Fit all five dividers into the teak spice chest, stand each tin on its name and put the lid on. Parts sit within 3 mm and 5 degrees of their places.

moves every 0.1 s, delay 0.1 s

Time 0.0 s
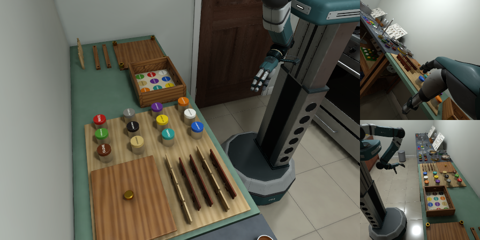C544 R584651455472588462441453435096t515488623i524605624m506606625e573555448

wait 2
Ri501500500
Ri502500500m501500500
Rm502500500
Rm502500500
hold
Ri501500500
hold
Rt500501500i500499500m500499500
R495501500500501500500t500511501i500485501m500488500
R486504499501504499500t500512501i500485501
R474507498502507498500t500514501i500487500m500488500
R461509499503510497500t500513500i500489500m500488500
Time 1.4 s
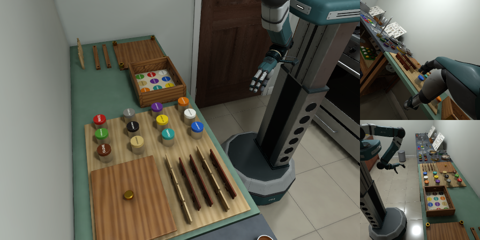C544 R580652455472589465437455437080t515499624i524591625m506596625e569552451

R453508503504512497500t500512500i500488500m500488500
R449506506504513497500t500512500i500488500m500488500
R448504510503513496500t500511500i500488500m500488500
R449502514503513496500t500510500i500488500m500488500
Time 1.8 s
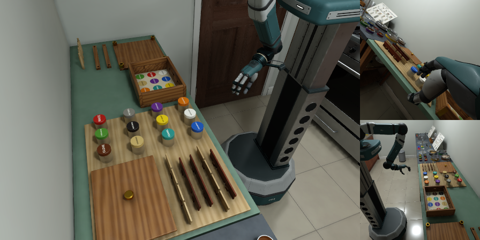C544 R562656456470592473426460445054t515511624i524579625m506583625e560543459

R450500518503513496500t500509500i500488500m500488500
R451498521503512497500t500510500i500495500m500488500
R453495525503512497500t500510500i500494500m500495500
R454493528502512496500t500506500m500494500
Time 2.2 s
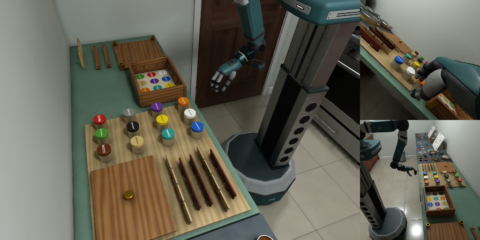C544 R537656464472594483414467461026t515525625i524566626m506566626e550530477

R457492531502512496500t500504500
R459491534502511497500t500503499i500498499m500497499
R461489537502511497500t501511497i499494498m500495498
R464488539501511497500t500502500i500501500m501500500
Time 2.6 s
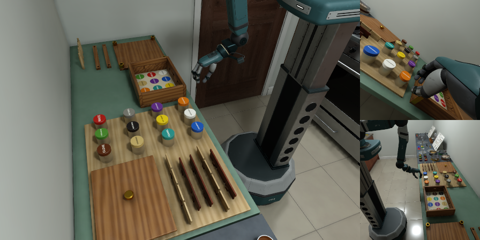C544 R519653478475596491407473476015t515531624i524561625m506562625e546521491

R468487542501511497500i500502501m500501501
R471485544501511496500m500502501
R474485545501511496500
R477484547501511497500
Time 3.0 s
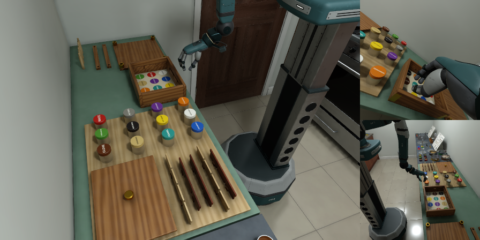C544 R505647495479598496403479492014t515533624i524562626m506562625e547512506

R481483549501511497500
R484483550501510497500
R488483550501510497500
R491482551500511497500
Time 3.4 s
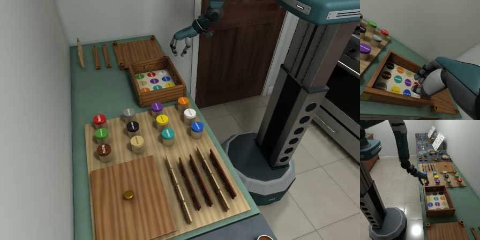C544 R497640516484599499402484508015t515532624i524562626m506562625e550504519

R495482551500511498500
R498482552500510498500
R502482552500510497500
R505482551500510497500
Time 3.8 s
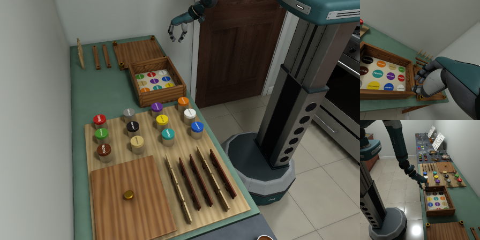C544 R495632538488599501404488524015t515532624i524562626m506562625e555498530

R508482551500510498500
R512482551500510498500
R515483550499511497500
R518484549499511498500
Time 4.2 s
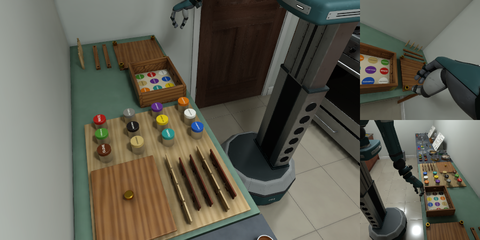C544 R499624560492600502408491539015t515532624i524562626m506562625e563491540

R520484548500510498500
R523484548500510498500
R525485547500510498500
R527486546499510498500
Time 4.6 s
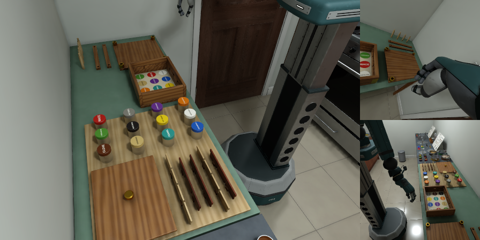C544 R508617580494600502415494553015t515532624i524562626m506562625e571486548

R529487545499511498500
R531488543499511499500
R534489541500510499500
R536489541500510499500
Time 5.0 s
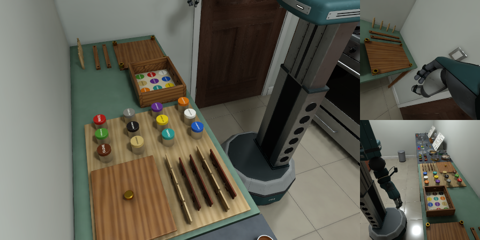C544 R520611599497600501425497566015t515532624i524562626m506562625e580483554

R538490540499511498500
R539491538499511499500
R541492536500511499500
R543493534500510499500
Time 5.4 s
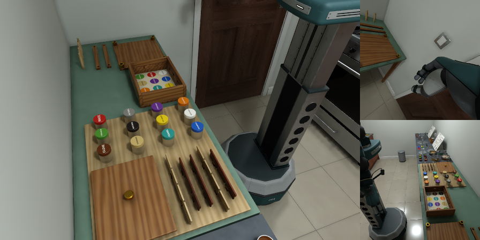C544 R536607615498600500437499578015t515532624i524562626m506562625e590480559

R544494532500510499500
R546495531500511499500
R546497528500511499500
R545498525500510499500
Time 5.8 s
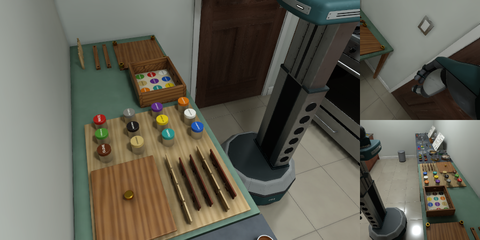C544 R555604629499600500451500587015t515532624i524562626m506562625e599479564

R539499520500508499500
R530499515500506500500
R518500509500504500500
R508500504
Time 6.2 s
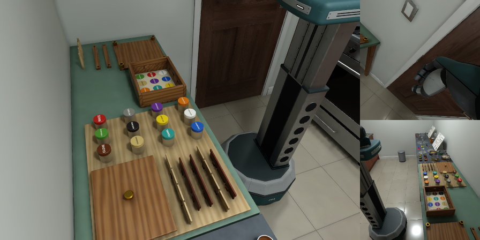C544 R570604637500600500461500592015t515532624i524562626m506562625e604479566

hold
hold
hold
R501501500
R500505500e500505500
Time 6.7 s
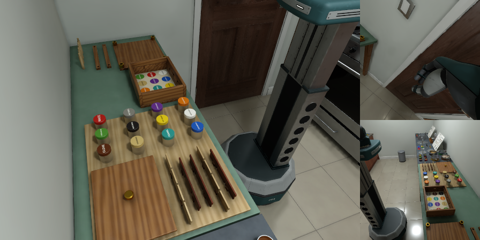C544 R571604637500600500462500592015t515532624i524562626m506562625e604479566

R500510500e500510499
R500515499e500515499
R500519499e500519500
R500523500e499522501
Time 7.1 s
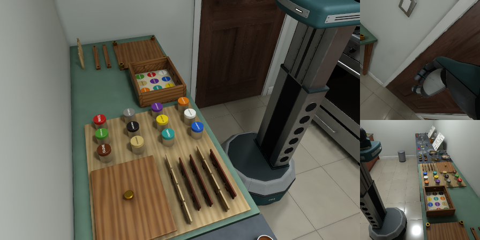C544 R571610637500600500462500592015t515532624i524562626m506562625e604485566

R500526500e499524503
R500523500e499522502
R500520500e500520500
R500519500e500520500
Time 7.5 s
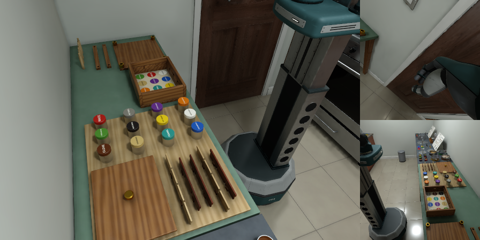C544 R571620637500600500462500592015t515532624i524562626m506562625e604495567

R500520500e500520500
R500519500e500520499
R500520500e500520499
R500521500e500521500
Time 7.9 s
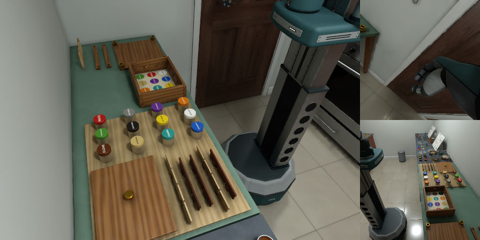C544 R571629637500600500462500592015t515532624i524562626m506562625e604504567

R500521500e500521501
R500520500e500520500
R500520500e500520500
R500519500e500519499
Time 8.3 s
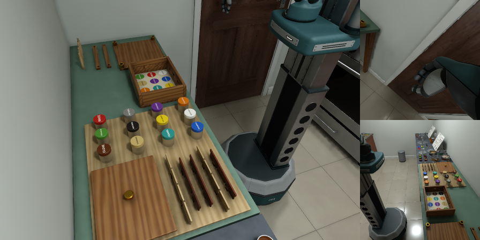C544 R571638637500600500462500592015t515532624i524562626m506562625e604513567

R500519500e500519499
R500519500e500520499
R500520500e500520500
R500521500e500520501
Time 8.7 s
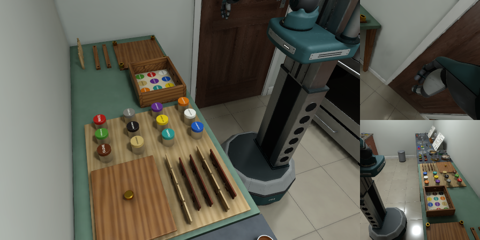C544 R571647637500600500462500592015t515532624i524562626m506562625e604522567

R500520500e500520500
R500520500e500520500
R500518500e500519499
R500517500e501518498
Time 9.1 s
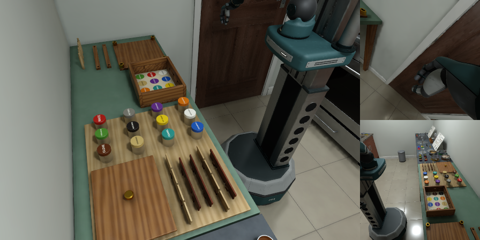C544 R571656637500600500462500592015t515532624i524562626m506562625e604531567

R500514500e502517496
R500510500e501512497
hold
hold
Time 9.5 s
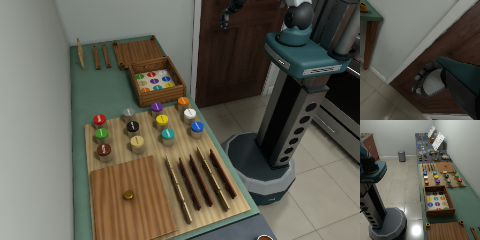C544 R571661637500600500462500592015t515532624i524562626m506562625e604536566

R500501500
hold
hold
hold
B500500504
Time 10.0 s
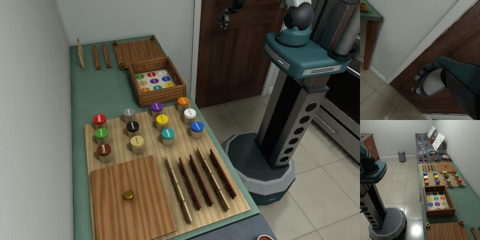C544 R571661637500600500462500592015t515532624i524562626m506562625e604536566

B500500513
B500500525
R500500499 B500500537
B500500547
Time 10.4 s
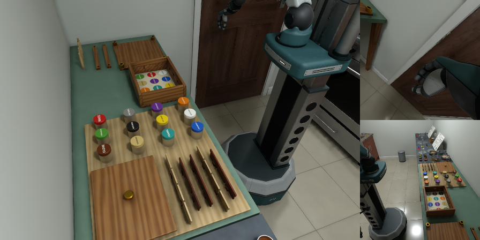C544 R564661633500600500457500590015t515532624i524562626m506562625e601536563

B500500557
R499500500 B500500564
B500500570
B500500574
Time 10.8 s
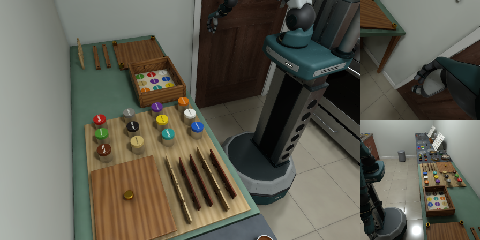C544 R544661617500600500441500581015t515532624i524562626m506562625e592536555

B500500576
R500500499 B500500575
B500500575
B500500571
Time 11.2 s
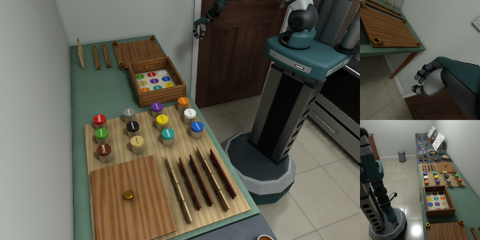C544 R524661592500600500424500565015t515532624i524562626m506562625e585536542

B500500566
B500500558
R500500500 B500500549
R500500501 B500500539
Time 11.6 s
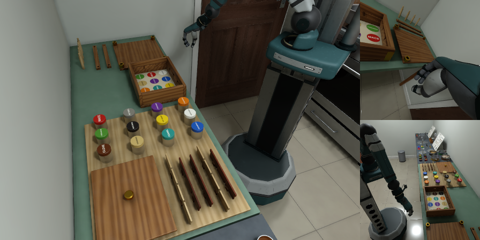C544 R511661568500600500413500549015t515532624i524562626m506562625e581536532

B500500529
B500500517
R501500501 B501500507
B506500507
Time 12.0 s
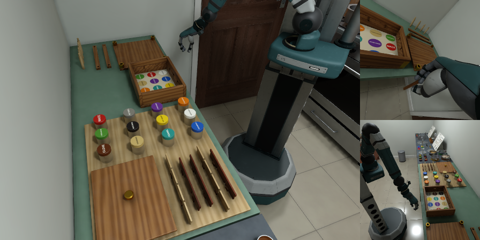C544 R508661558500600500410500543015t515532624i524562626m506562625e580536528

B515500516
B525501527
R498501497 B535501538
B543502546
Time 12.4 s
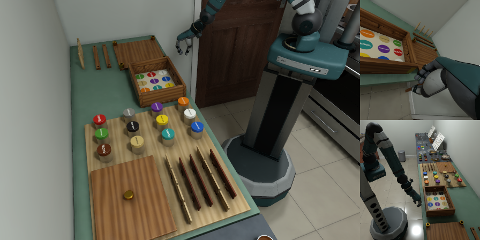C544 R501661543500600500407500537015t515532624i524562626m506562625e574536515

R500500499 B550502555
B556503561
B560504567
B564504571
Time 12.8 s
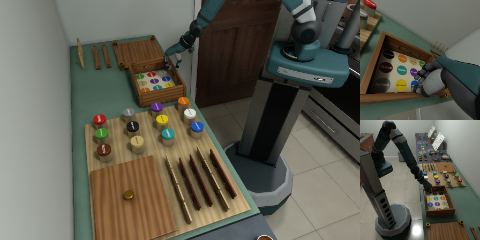C544 R487662498500600500402500520015t515532624i524562626m506562625e564536481

B567504571
B568505573
B567505574
B565505571
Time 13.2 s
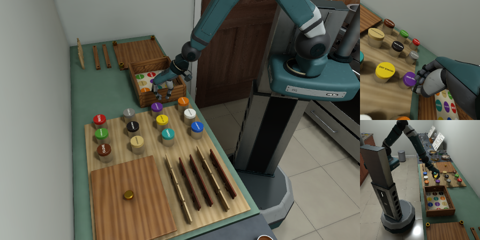C544 R482662437500600500400500497015t515532624i524562626m506562625e560536438

R501499500 B561504566
B556504560
B551503555
B544502546
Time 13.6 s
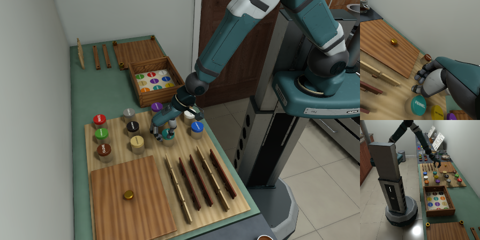C544 R489662384500600500403500477015t515532624i524562626m506562625e565536402

R500500501 B536502538
B526501530
B517501518
B508501508
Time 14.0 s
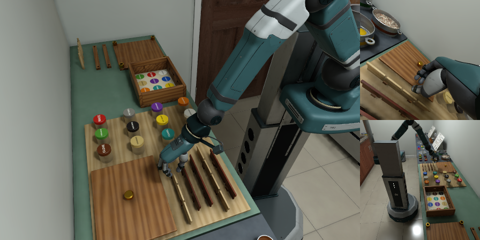C544 R497662356500600500406500467015t515532624i524562626m506562625e570536384

R500500502
hold
hold
hold
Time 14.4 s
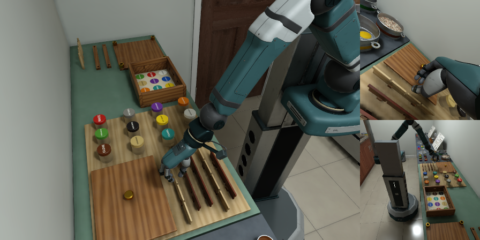C544 R497662354500600500406500467015t515532624i524562626m506562625e570536384

R501501503500500500500 B500500500
R501501507
R501500505500500500500
R500500502500500500500
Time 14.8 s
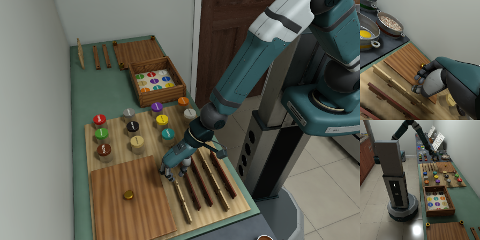C544 R498662356500600500406500467015t515532624i524562626m506562625e570536385

hold
hold
R500509501
R500520501
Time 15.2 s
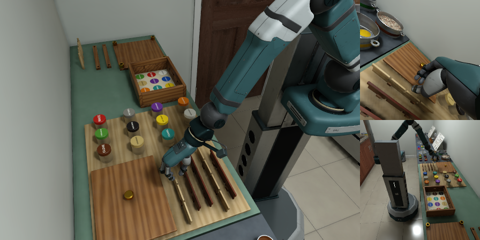C544 R498662356500600501406500467015t515532624i524562626m506562625e569537384

R499531501
R499538502
R500533502
R500523501
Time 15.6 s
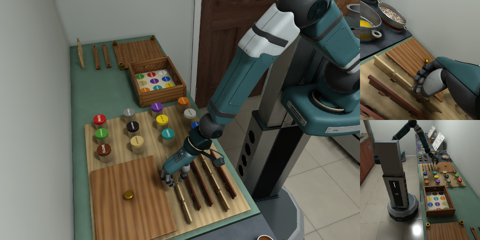C544 R497676357500600501406501467015t515532624i524562626m506562625e561546382

R500511500
R500503500
hold
R500500500500500500500t500506500i500494500m500495500
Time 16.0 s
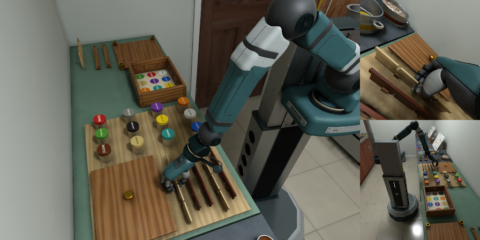C544 R497681357500600501406500467015t515532624i524562626m506562625e559548381

hold
Ri500494500m500495500
Rt500500499i500494500m500494500
Ri500494500m500495500
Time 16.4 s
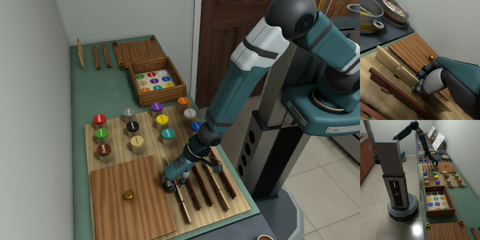C544 R497681357500600501406500467006t515536625i524557626m506557626e559548381

R500500500m500495500
R500498500t500505499i499498499m500499499
R500492500t500507499m500501499
R500485500i500499499m500500499
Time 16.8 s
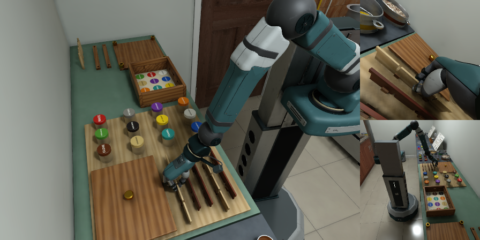C544 R497680357500600501406500467002t515536624i524552626m506553626e560547382

R501474500
R501465501m500498499
R499459503500501500500t501503499
R496458508500502500500
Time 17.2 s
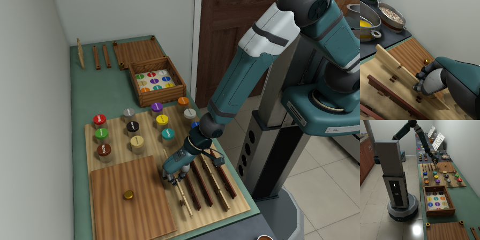C544 R497667357500600501406500467001t515538624i524553626m507554625e568538385

R491471520500505500500
R487487530500507500500
R487496528500506500500
R491499520500504500500
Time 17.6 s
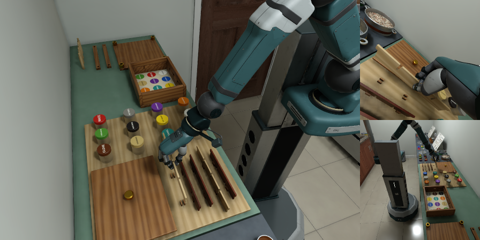C544 R493657366500600500403500475001t515537624i524553626m507554625e571534390

R496500510
R499500504
hold
R500500501500500500500
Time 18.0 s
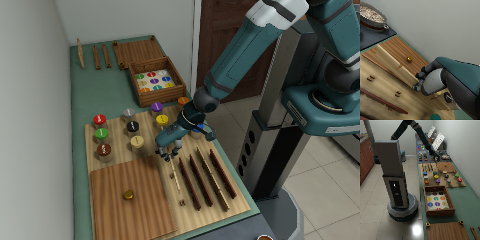C544 R491657370500600501403500477001t515537624i524553626m507554625e570534391

hold
hold
B498500500
B493500500
B486500501
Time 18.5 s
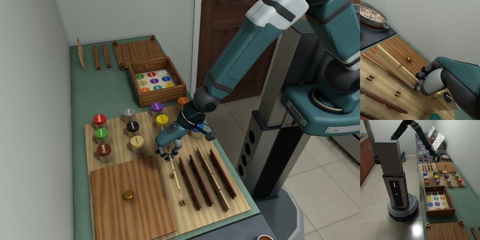C544 R491657371500600501403500477001t515537624i524553626m507554625e570534393

B479500502
B472500502
B465500503
B458500504
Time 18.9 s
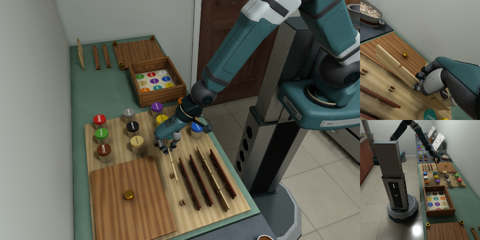C544 R489657381500600501403500477001t515537624i524553626m507554625e568534404

B453500504
B447500503
B442500503
B439500503
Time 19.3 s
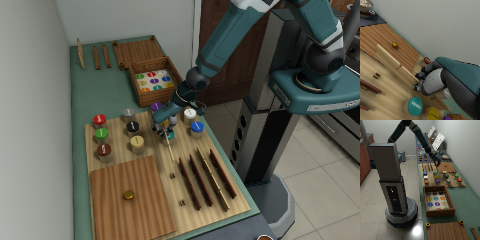C544 R485657401500600501403500477001t515537624i524553626m507554625e563534426

B436500503
B433500503
B430499503
B430499503
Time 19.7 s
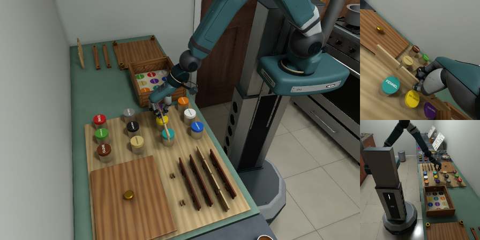C544 R480657428500600501403500476001t515537624i524553626m507554625e558534455

B430500501
B429500501
B431500503
B433500503
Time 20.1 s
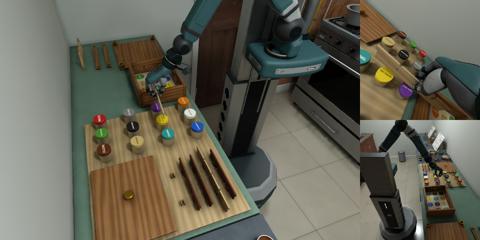C544 R474657458500600501403500475001t515537624i524553626m507554625e551534485

Rt501504499 B436500502
B439500503
B444500503
B449500503
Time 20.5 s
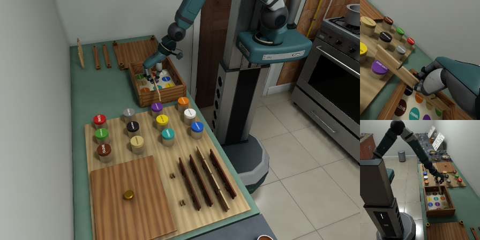C544 R468657484500600501403500474001t515537624i524553626m507554625e545534511

B454500502
B460500501
B466500501
B473500501
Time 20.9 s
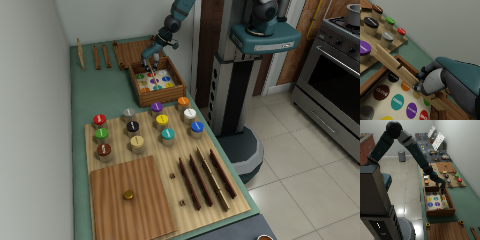C544 R464657503500600501404500474001t515537624i524553626m507554625e541534528

B480500501
B488500500
hold
hold
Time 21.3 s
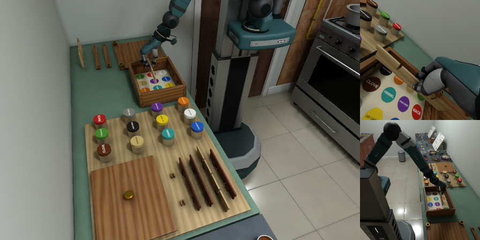C544 R462657510500600501404500473001t515537624i524553626m507554625e540534534

hold
hold
hold
hold
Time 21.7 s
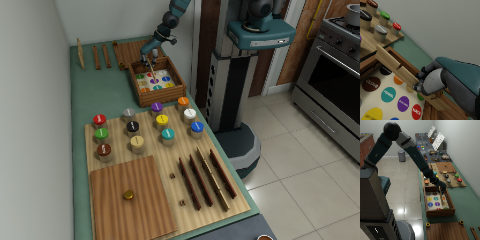C544 R462657509500600501404500473001t515537624i524553626m507554625e540534534

hold
R497503500500499502500
R494508499501498504500
R493517498501497505500
